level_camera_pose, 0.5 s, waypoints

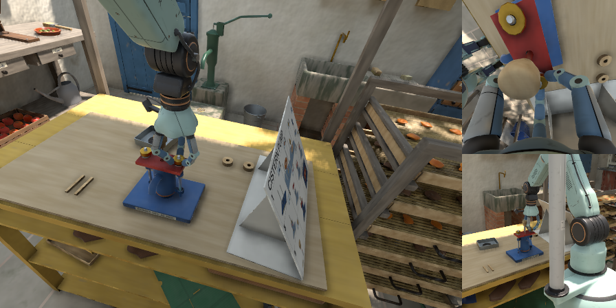R -92 368 413, 0 100 0, 88 0 47, 22, tips 0 -18 144, 17 9 145, -16 11 145. Base. Camera 547, 7 63 77, 99 -11 0
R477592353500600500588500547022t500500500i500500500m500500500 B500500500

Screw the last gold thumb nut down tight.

R477592353500600500554500584029t500496500i501501500m498501500
